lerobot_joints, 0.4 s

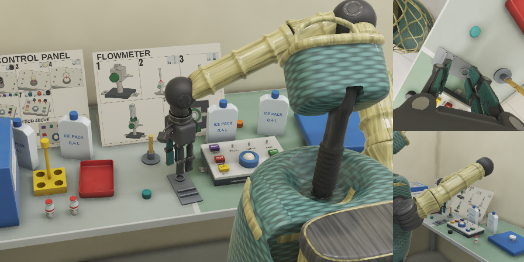R joints 120 14 65 112 113 66 -20, 580 125 96, 0 -1 -100, 96 30 0, 40. Torso joints 505. Camera -678 508 1109, 78 -27 -57, -30 -95 4
{"j1.pos": 119.8, "j2.pos": 13.7, "j3.pos": 65.4, "j4.pos": 112.2, "j5.pos": 112.7, "j6.pos": 65.7, "j7.pos": -20.2, "grip.pos": 36, "t1.pos": 504.9}

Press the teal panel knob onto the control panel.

{"j1.pos": 113.3, "j2.pos": 5.3, "j3.pos": 70.3, "j4.pos": 105.7, "j5.pos": 109.0, "j6.pos": 68.3, "j7.pos": -50.8, "grip.pos": 36, "t1.pos": 505.0}
